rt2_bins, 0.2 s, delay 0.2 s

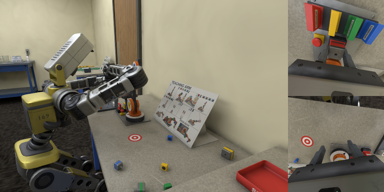R 303 -102 905, 0 0 -100, 0 100 0, 72. L 498 -26 801, -5 -13 -99, 95 -33 0, 42. Base. Camera -210 -946 1242, 65 70 -29, 73 -68 -1

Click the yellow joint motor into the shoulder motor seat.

0 129 124 128 128 127 123 88 128 129 132 128 127 128 116 128 128 128
